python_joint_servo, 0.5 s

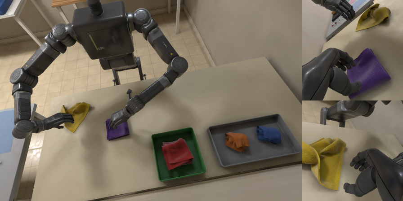R joints 65 53 -67 71 113 -105 -113, 415 -341 107, -6 5 -100, -66 75 8, 46, tips 15 16 124, 21 77 125, 4 78 125, -13 78 122, -28 80 109. L joints 64 30 -77 90 90 -49 -34, 457 -12 83, 2 -14 -99, -12 98 -14, 42, tips 15 -18 124, 21 -75 125, 4 -75 125, -13 -77 122, -27 -78 110. Torso joints 325. Base. Camera 824 210 910, -50 -2 -87, 14 99 -10
right.servo_j([1.135, 0.933, -1.172, 1.232, 1.964, -1.825, -1.972])
right.gripper.move(0.046)
right.move_thumb(0.015, 0.016, 0.124)
right.move_index(0.021, 0.077, 0.125)
right.move_middle(0.004, 0.078, 0.125)
right.move_ring(-0.013, 0.078, 0.122)
right.move_little(-0.028, 0.080, 0.109)
left.servo_j([1.112, 0.518, -1.337, 1.577, 1.567, -0.857, -0.592])
left.gripper.move(0.042)
left.move_thumb(0.015, -0.018, 0.124)
left.move_index(0.021, -0.075, 0.125)
left.move_middle(0.004, -0.075, 0.125)
left.move_ring(-0.013, -0.077, 0.122)
left.move_little(-0.027, -0.078, 0.110)
torso.move(0.325)
base.move(0.000, 0.000, 0.000)

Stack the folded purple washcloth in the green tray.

right.gripper.move(0.047)
right.move_thumb(0.015, 0.017, 0.124)
right.move_index(0.021, 0.076, 0.125)
left.servo_j([1.030, 0.533, -1.325, 1.534, 1.592, -0.809, -0.708])
left.move_ring(-0.013, -0.076, 0.122)
